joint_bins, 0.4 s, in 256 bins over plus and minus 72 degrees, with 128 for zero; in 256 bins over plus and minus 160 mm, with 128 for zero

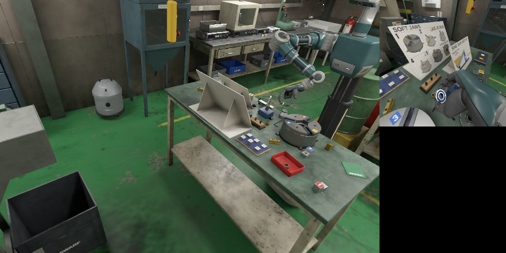R joints 91 19 -119 124 -135 103 7, 462 -26 981, 46 22 -86, 42 -91 -1, 28, tips 15 24 124, 24 66 125, 6 67 125, -10 43 56, -22 41 51. Torso joints 780. Base. Camera 1561 757 1618, -41 -71 -58, -89 46 6

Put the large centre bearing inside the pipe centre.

137 143 128 128 147 119 99 33 128 128 128 128 128 128 128 128 128 128 128 128 128 128 128 128 128 128 128
